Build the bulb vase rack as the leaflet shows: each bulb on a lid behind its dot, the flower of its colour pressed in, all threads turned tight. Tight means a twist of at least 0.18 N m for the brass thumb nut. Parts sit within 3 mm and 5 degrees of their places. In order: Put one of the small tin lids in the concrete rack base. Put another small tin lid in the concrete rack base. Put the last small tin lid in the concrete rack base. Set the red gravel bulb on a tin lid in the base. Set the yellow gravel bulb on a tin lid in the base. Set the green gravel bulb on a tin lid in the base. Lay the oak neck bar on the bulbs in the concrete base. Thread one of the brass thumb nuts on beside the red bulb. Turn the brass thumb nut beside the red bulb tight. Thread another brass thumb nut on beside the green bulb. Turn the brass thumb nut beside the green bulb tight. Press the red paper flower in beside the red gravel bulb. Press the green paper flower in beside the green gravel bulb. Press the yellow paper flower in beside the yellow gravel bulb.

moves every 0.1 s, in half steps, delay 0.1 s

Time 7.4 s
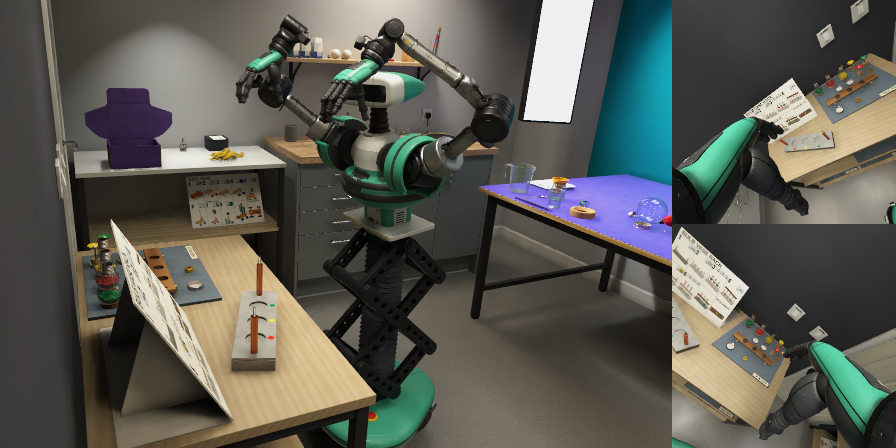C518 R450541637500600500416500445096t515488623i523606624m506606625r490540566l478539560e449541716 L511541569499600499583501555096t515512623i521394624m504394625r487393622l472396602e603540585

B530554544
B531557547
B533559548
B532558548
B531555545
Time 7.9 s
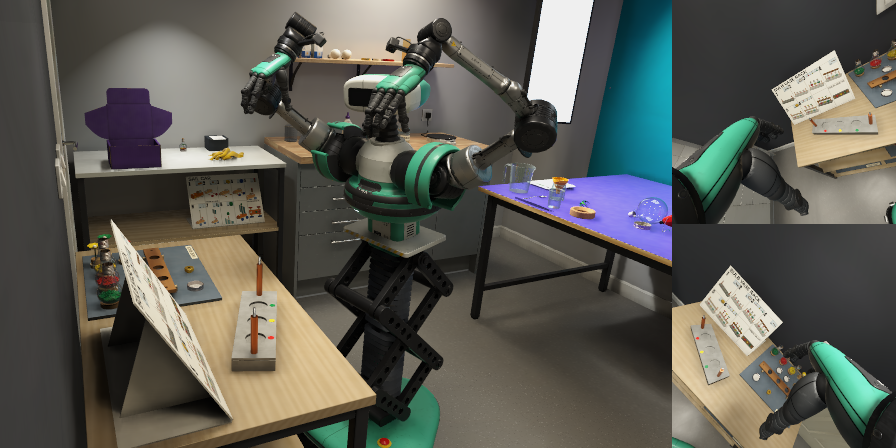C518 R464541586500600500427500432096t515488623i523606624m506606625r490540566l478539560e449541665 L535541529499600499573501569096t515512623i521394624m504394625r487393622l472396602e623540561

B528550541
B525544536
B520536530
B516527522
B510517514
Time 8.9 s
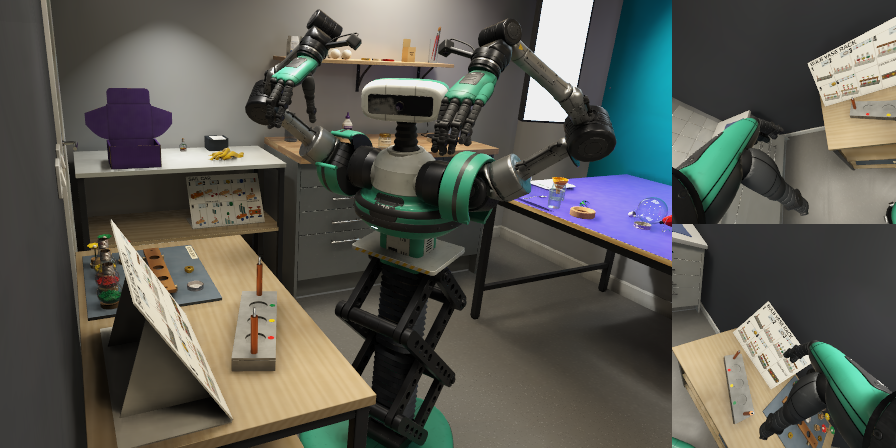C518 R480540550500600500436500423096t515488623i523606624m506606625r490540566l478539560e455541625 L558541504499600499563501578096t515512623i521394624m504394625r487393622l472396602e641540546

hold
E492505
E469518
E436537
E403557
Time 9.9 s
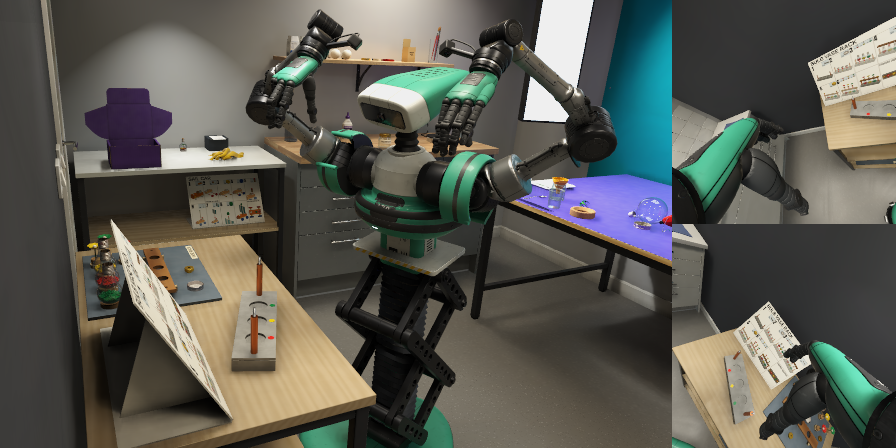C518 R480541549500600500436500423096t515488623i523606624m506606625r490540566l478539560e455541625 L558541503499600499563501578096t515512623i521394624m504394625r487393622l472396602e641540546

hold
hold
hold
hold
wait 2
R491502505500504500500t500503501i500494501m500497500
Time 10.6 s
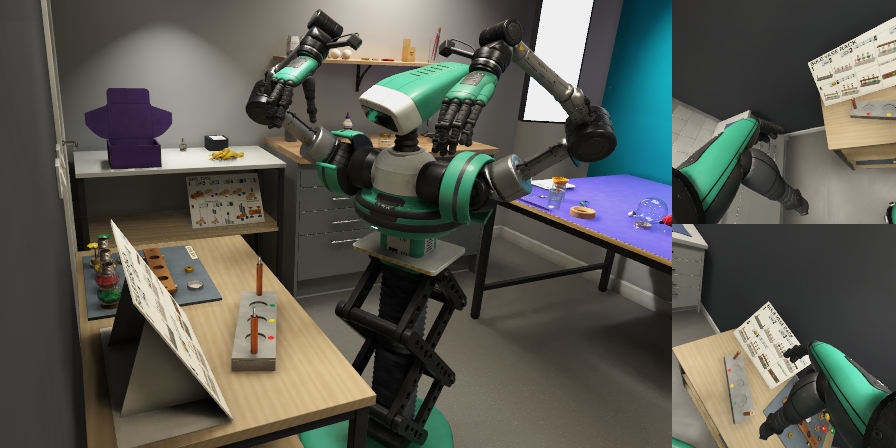C518 R480541549500600500436500423096t515488623i523606624m506606625r490540566l478539560e455541625 L558541503499600499563501578096t515512623i521394624m504394625r487393622l472396602e641540546

R481508509500510500500t500509501i500488501m500491500e496496520
R467534517500516500500t500512501i501486501m500488500e488494545
R459562522500520500500t500511500i501488500m500488500e482496564
R450580527500524500500t500511500i500489500m500488500e478508564
R447586528500526500500t500513500i500491500m500488500e472524551
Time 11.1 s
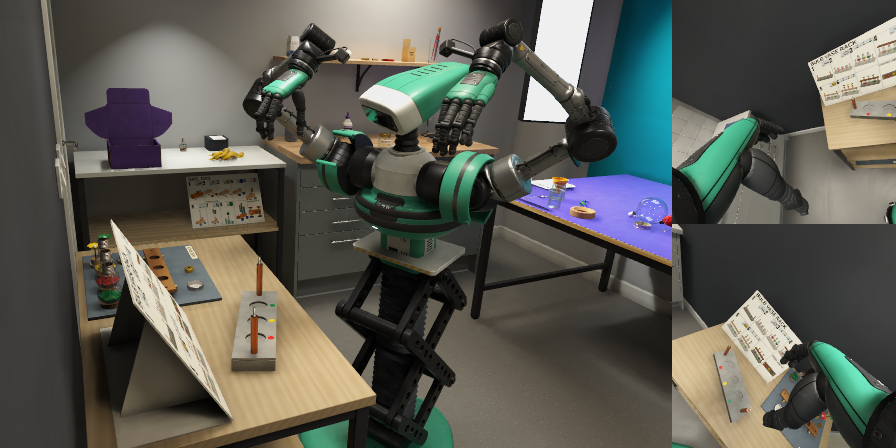C518 R471552553500600500425500434071t515503624i524587626m506591625r490540566l478539560e451541637 L558541503499600499563501578096t515512623i521394624m504394625r487393622l472396602e641540546

R447588528500528500500t500507500i500496500m500494500
R448586526500528500500t500505500i500497500m501495500
R448588526500526500500t500503500m500498500
R448586526502526501500t500513499i499493499m500493499r500500498l501500498
R447586528502526501500t500501500i500499500m500499500r499500500l501500500
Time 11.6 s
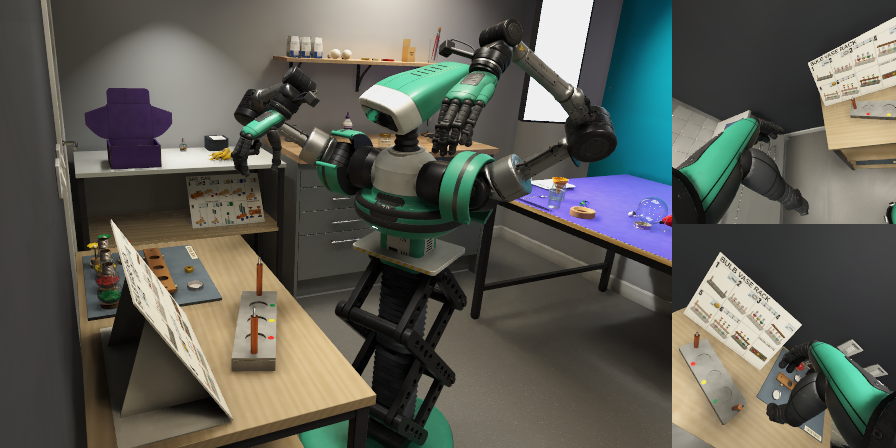C518 R457576560500600500411500454051t515514624i524580625m506581625r490540565l479539560e443551646 L558541503499600499563501578096t515512623i521394624m504394625r487393622l472396602e641539546

R448586526500526500500i500501500r500500501
R448588526500526500500t500495500m500502500r500500501l500500501e486534529
R450588527502526501500t500498500
R449586529502528501500
R447586528500528500500
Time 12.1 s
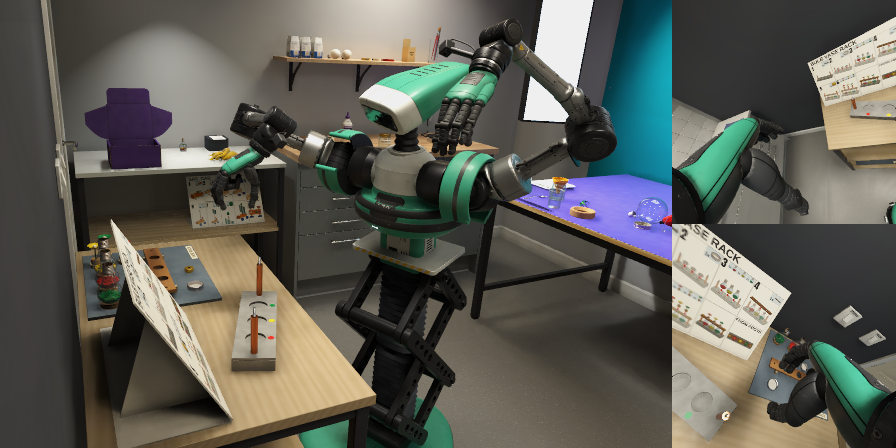C518 R442600567500600500403500478053t515513624i524580625m506581625r490540566l479539560e439561653 L558541503499600499563501578096t515512623i521394624m504394625r487393622l472396602e641539546

R448586526500526500500
R448586526500526500500
R448586526499526502500
R447588528499526502500
R448588526502526501500e494526504
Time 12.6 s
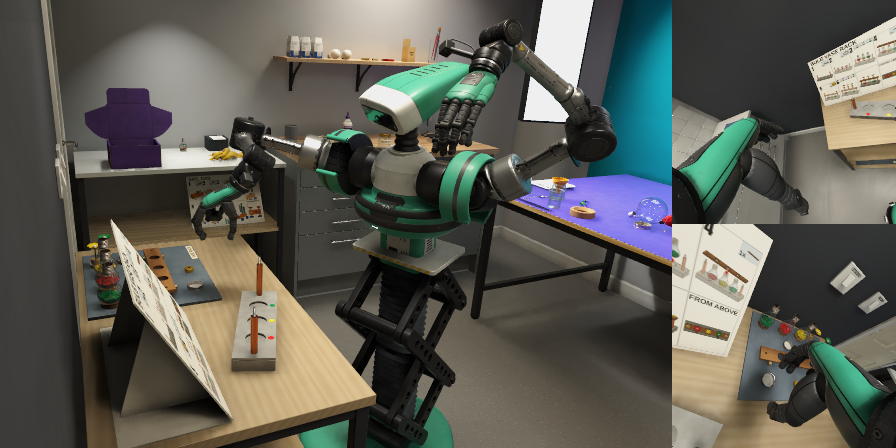C518 R428623573500600500400500502053t515513624i524580625m506581625r490540566l479539560e437571657 L558541503499600499563501578096t515512623i521394624m504394625r487393622l472396602e641539546

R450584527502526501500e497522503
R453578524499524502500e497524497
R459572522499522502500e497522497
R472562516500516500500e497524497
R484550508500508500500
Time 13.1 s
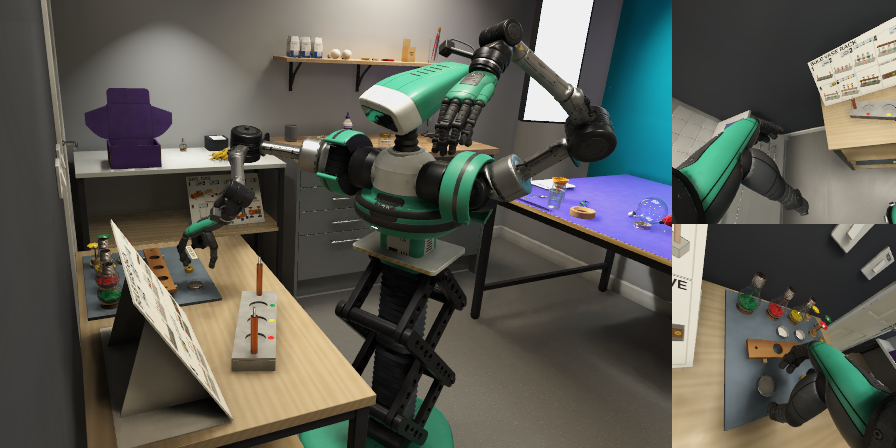C518 R416644579500600500403500522053t515513624i524580625m506581625r490540566l479539560e436577657 L558541503499600499563501578096t515512623i521394624m504394625r487393622l472396602e641539546

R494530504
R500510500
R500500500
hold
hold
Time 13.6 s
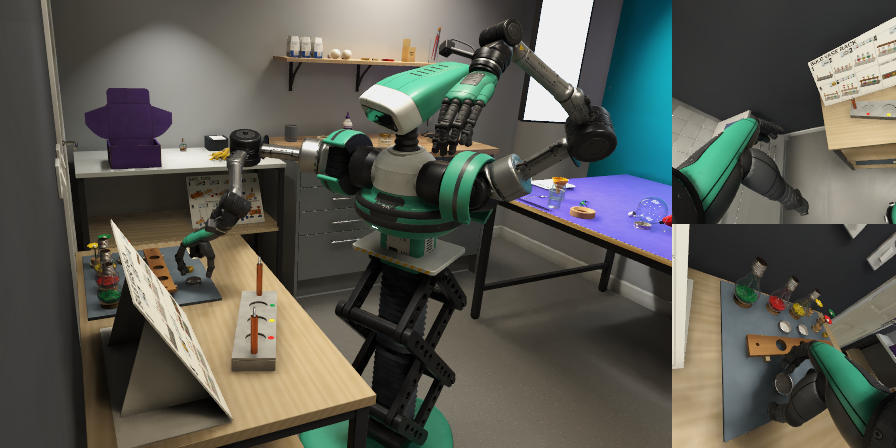C518 R415648579500600500403500523053t515513624i524580625m506581625r490540566l479539560e435579656 L558541503499600499563501578096t515512623i521394624m504394625r487393622l472396602e641539546

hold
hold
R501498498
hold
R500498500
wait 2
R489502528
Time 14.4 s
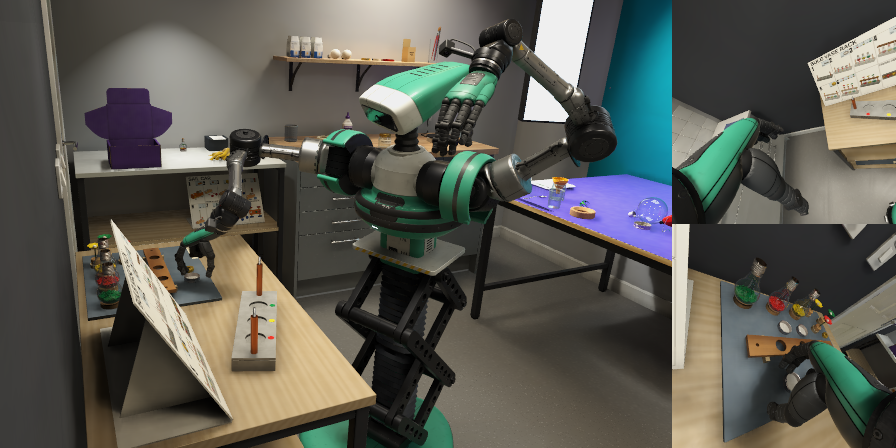C518 R415647579500600500403500523053t515513624i524580625m506581625r490540566l479539560e435579656 L558541503499600499563501578096t515512623i521394624m504394625r487393622l472396602e641539546

R475504555
R472504564
R475504557
R486504533
R495502511
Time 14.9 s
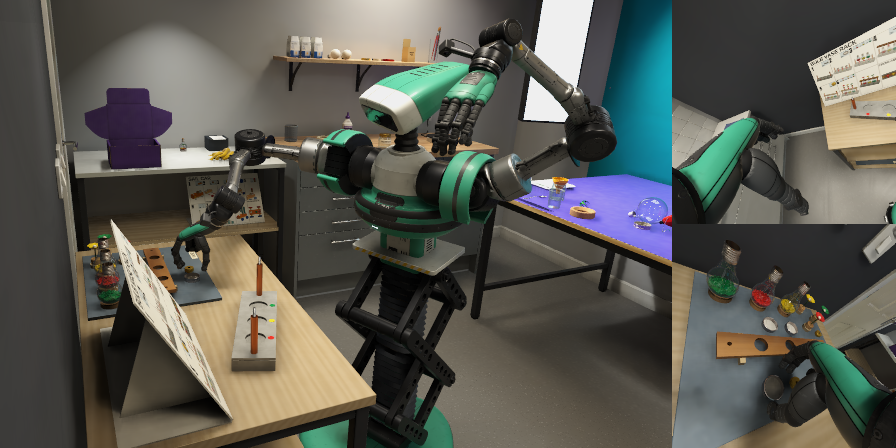C518 R409648592500600500403500523053t515513624i524580625m506581625r490540566l479539560e438581670 L558541503499600499563501578096t515512623i521394624m504394625r487393622l472396602e641539546

hold
hold
R499516502
R498532504
R500534504
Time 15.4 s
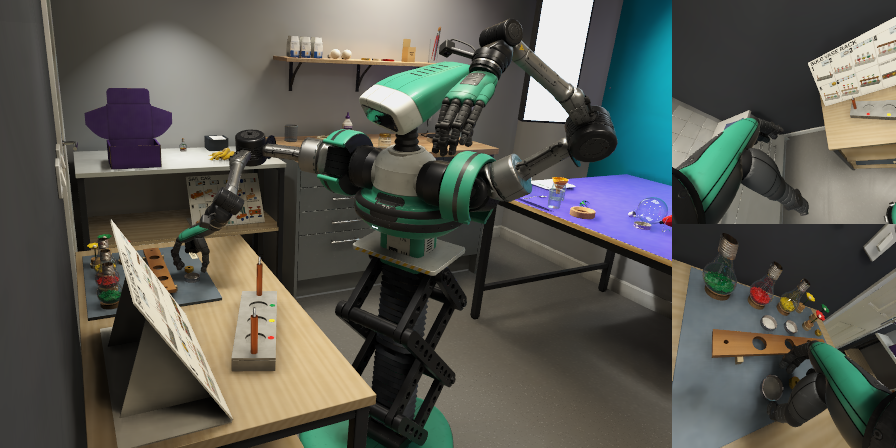C518 R409652592500600500403500524053t515513624i524580625m506581625r490540566l479539560e438582669 L558541503499600499563501578096t515512623i521394624m504394625r487393622l472396602e641539546

R499528502
R500516500
hold
hold
hold
Rt500506500i500494500m500495500
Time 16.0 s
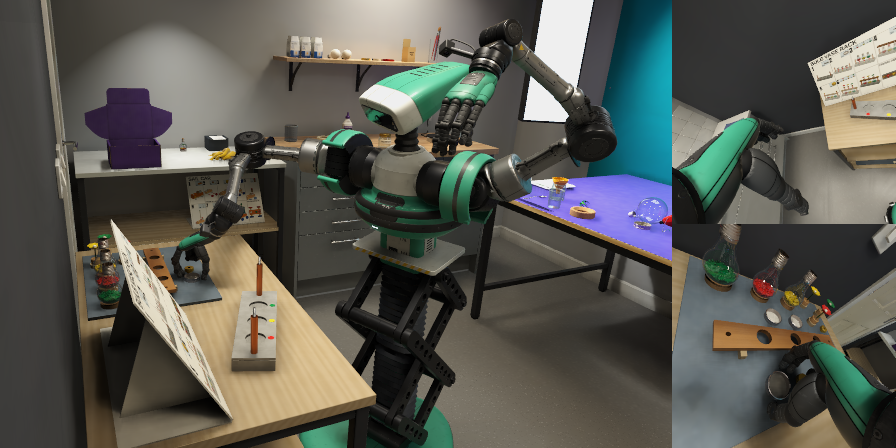C518 R409656593500600500403500523053t515513624i524580625m506581625r490540566l479539560e437583669 L558541503499600499563501578096t515512623i521394624m504394625r487393622l472396602e641539546

Rt500512500i500489500m500489500
Rt500502500i500499500m500498500
Rt500505500i500498500m500498500r500500499l500500499
Rt501508498i500497499m500499499r500500497l501500497
Ri500495499m500496499
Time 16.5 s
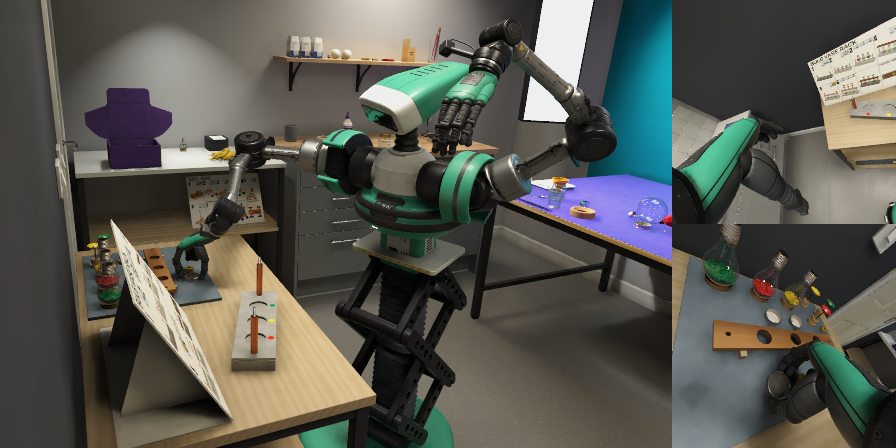C518 R409656593500600500403500523038t515521624i524575625m506575625r490540565l479539559e437583669 L558541503499600499563501578096t515512623i521394624m504394625r487393622l472396602e641539546

Rt500507499i499495499m500496499r500500497l501500497
Rm500497500r500500497l501500497
R500492500
R500480500t501507499i500495500r500500497l500500498
R505470493t501508499r500500497l500500498
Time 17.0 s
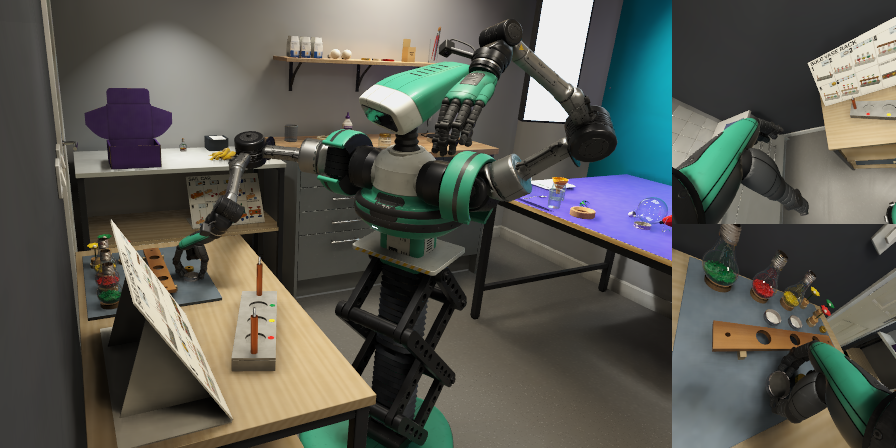C518 R409654593500600500403500523037t515521624i523574625m506573625r490540560l479539555e438583669 L558541503499600499563501578096t515512623i521394624m504394625r487393622l472396602e641539546

R511468483500502500500
R521474463i499494499m500497499r500501498l500501498
R535484441500502500500
R544490423500502500500e486486419
R552492415500504500500r499501499l500501499e489486405
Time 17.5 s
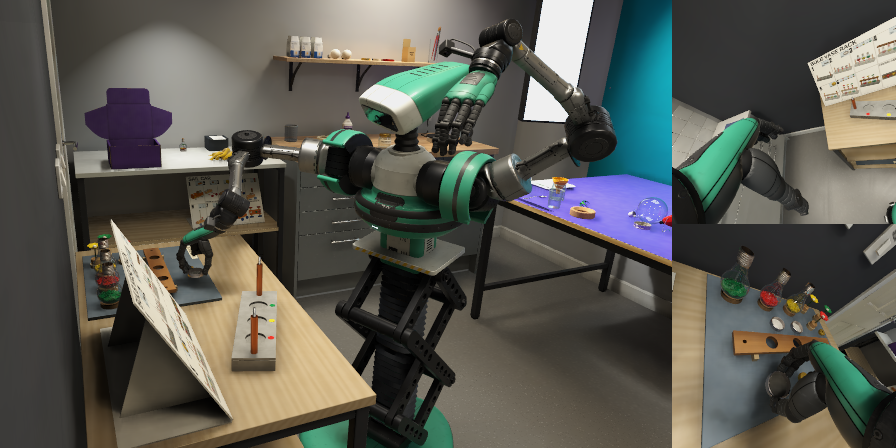C518 R416648581500600500403500525037t515522624i524574626m506573625r490540558l479540552e436580658 L558541503499600499563501578096t515512623i521394624m504394625r487393622l472396602e641539546

R554490410e496486399
R557490409500502500500e503494398
R556490411500502500500r500502499l500501499e510496402
R556492411498504499500
R554490410
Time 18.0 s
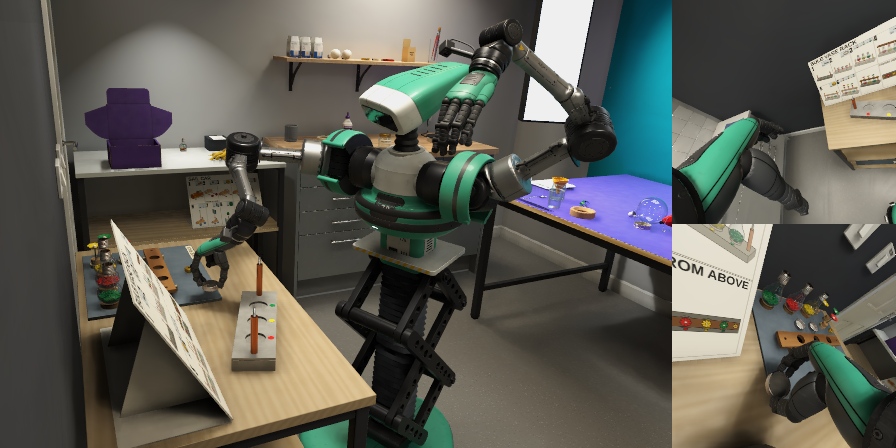C518 R432646557500600500404500528037t515522624i524574626m506573625r490543556l478542551e438578631 L558541503499600499563501578096t515512623i521394624m504394625r487393622l472396602e641539546

R554490410500502500500
R555490408500502500500
R557490409500504500500
R556490411
R556488411497502501500
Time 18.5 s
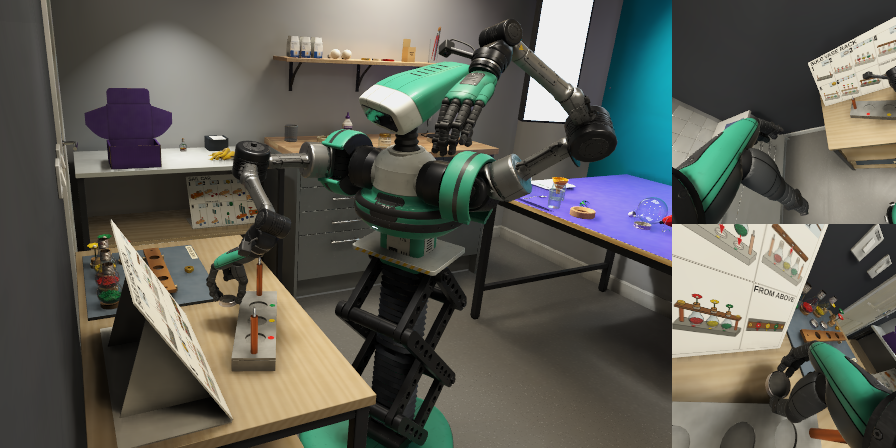C518 R448644534500600501405500531037t515522624i524574626m506573625r490543556l478542551e450580606 L558541503499600499563501578096t515512623i521394624m504394625r487393622l472396602e641539546

R554490412497502501500
R553490414497504501500
R548490420
R542492429e580520438
R532502448e566524456
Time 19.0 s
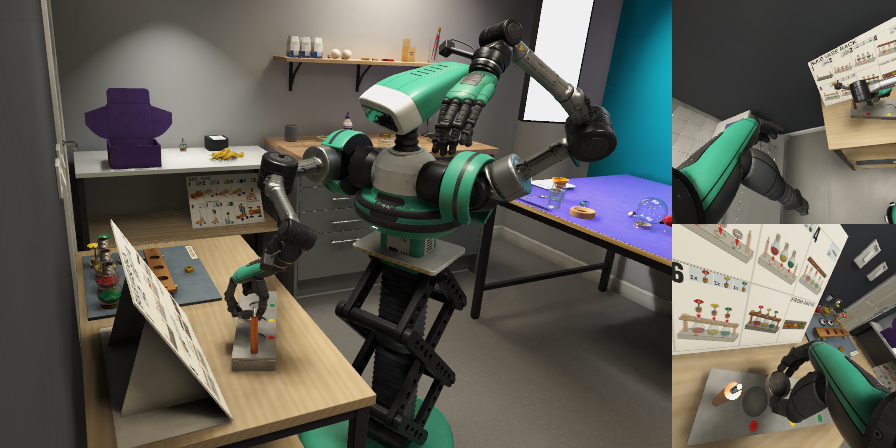C518 R462641512500600500406500533037t515522624i524574626m506573625r490543556l478542551e471583587 L558541503499600499563501578096t515512623i521394624m504394625r487393622l472396602e641539546

R518518473500502500500e542524476
R504520491
R499514497
R498500499497498501500
hold
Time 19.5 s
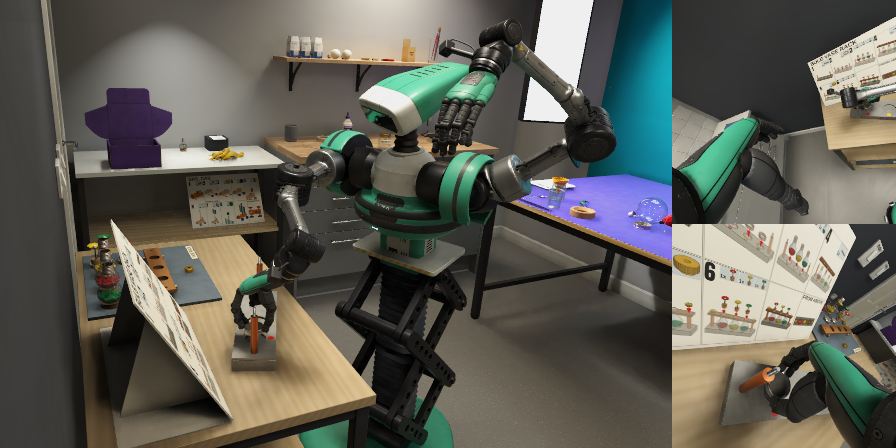C518 R464645508500600500406500534037t515522624i524574626m506573625r490543556l478542551e477586584 L558541503499600499563501578096t515512623i521394624m504394625r487393622l472396602e641540546

hold
hold
R500510504
R501520509
R501524513
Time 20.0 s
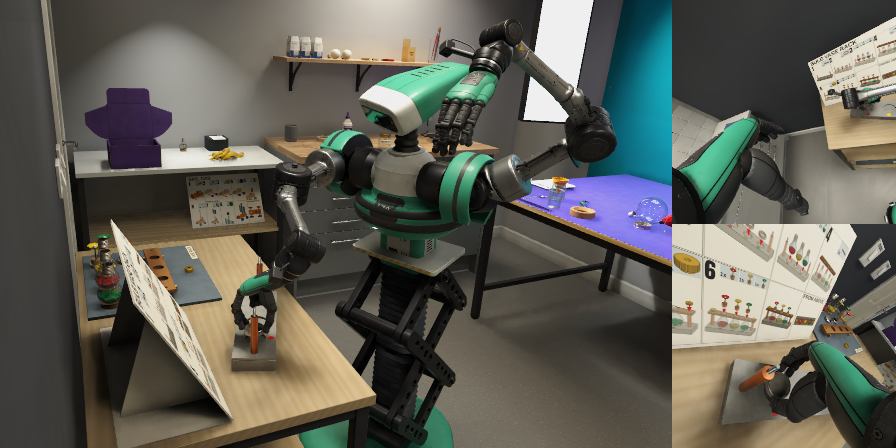C518 R464647509500600500406500533037t515522624i524574626m506573625r490543556l478542551e475587584 L558541503499600499563501578096t515512623i521394624m504394625r487393622l472396602e641540546

R504520512
R501512507e494514504
R501504503
hold
hold
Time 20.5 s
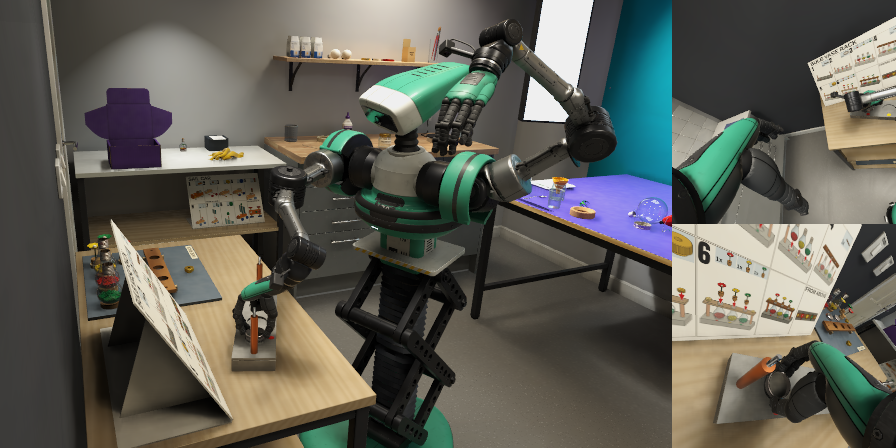C518 R465650511500600500406500533037t515522624i524574626m506573625r490543556l478542551e474589585 L558541503499600499563501578096t515512623i521394624m504394625r487393622l472396602e641540546

R500506500
R500510500
hold
hold
Rt501506499i500496499m500498500
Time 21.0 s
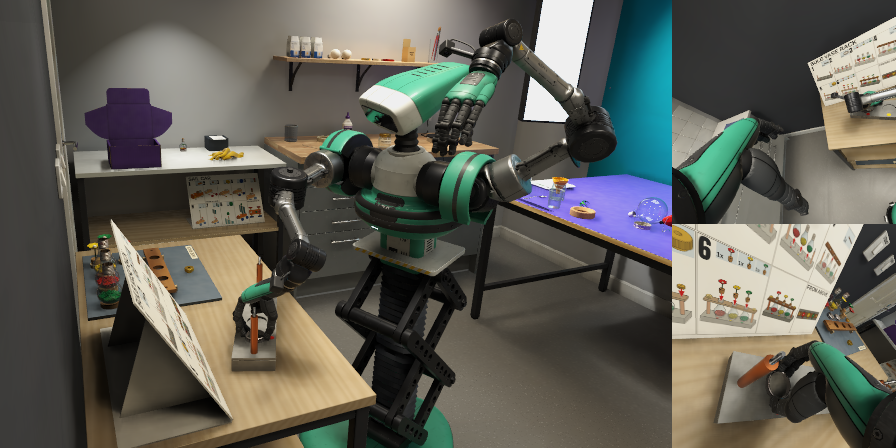C518 R465651511500600500406500533037t515522624i524574626m506573625r490543556l478542551e474590585 L558541503499600499563501578096t515512623i521394624m504394625r487393622l472396602e641540546

Rt500502500i500499500m500499500
Rt500499500i500501500m500501500
Rt500498500i500501500m500501500
R502502501t500498500i500502500m500502500
Rt500497500i500502500m500503500
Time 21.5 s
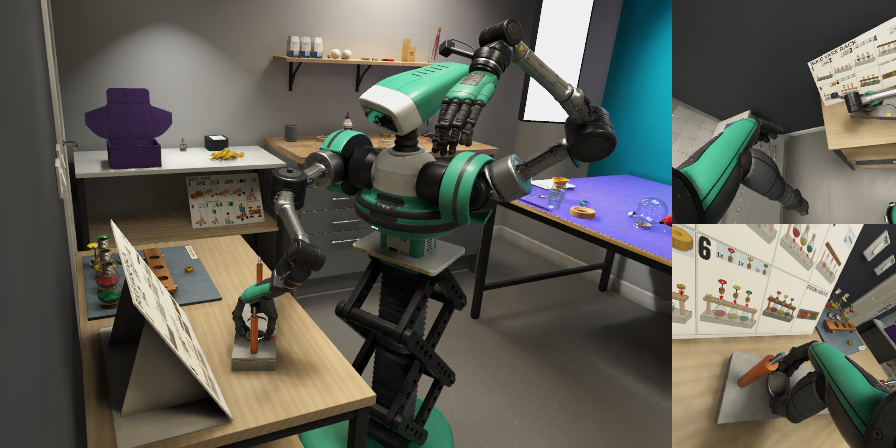C518 R465651511500600500406500533040t515520624i524576626m506575625r490543556l478542551e474590585 L558541503499600499563501578096t515512623i521394624m504394625r487393622l472396602e641540546

Rt500494500i500505500m500505500r500499501l500499501
Rt500493500m500503500r500497503
Rt500493500i500505500r500498506l501498505
Rt500494500l501499504
Rr500500503l501499506
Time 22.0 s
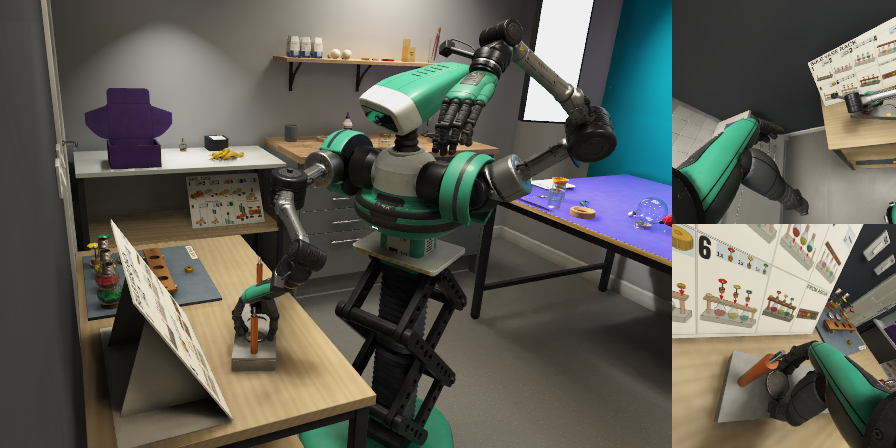C518 R465651511500600500406500533051t515513624i524580625m506579625r490540561l479540555e474590585 L558541503499600499563501578096t515512623i521394624m504394625r487393622l472396602e641540546

Rr500500502
Rr500500502l500499504
Rt501500500r500500502l500500502
Rt500504500i500499500m500499500r500500502
R497496501t501506500i500498500m500498500r500500501l500500499
R497472501t500505500m500499500
